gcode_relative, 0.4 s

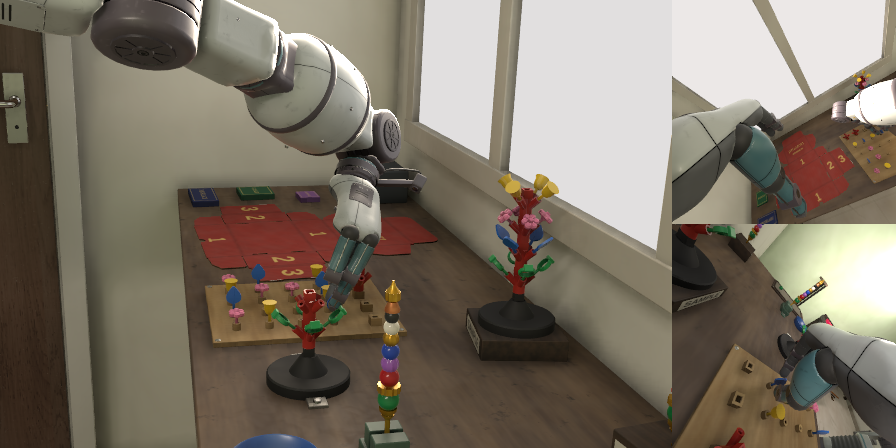R 751 -103 44, -35 -8 -94, -18 -97 15, 6, tips 22 39 153, 24 76 155, 9 55 93. L 611 251 537, 0 0 -100, -100 0 0, 119, tips 22 14 152, 30 -130 154, 6 -130 154. Camera 481 -1182 463, 23 93 -27, 97 -24 2

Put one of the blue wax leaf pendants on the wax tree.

T1 G91 G1 X0.0 Y0.1 Z0.0 A0.0 B0.0 C0.0 S0.1
T1 M100 (thumb) -0.7 4.5 0.0
T1 M100 (index) 0.0 -6.1 0.1
T2 G91 G1 X0.0 Y0.1 Z0.0
